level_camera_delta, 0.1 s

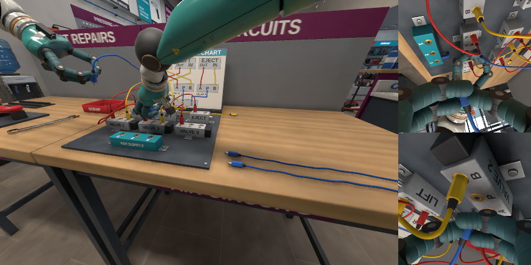R -157 135 444, -32 70 64, -67 30 -67, 0, tips 0 -9 130, 12 0 128, -12 12 131. L -292 23 400, 75 66 4, 22 -31 92, 0, tips 0 11 130, 12 0 127, -12 -10 132. Base. Head 0 26. Camera 1058, 0 43 90, 100 0 0

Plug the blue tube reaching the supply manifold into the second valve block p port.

R500500500t500508496i500498499m500486491 L500500500500500500501t500488491i500500501m500517489 B500500500
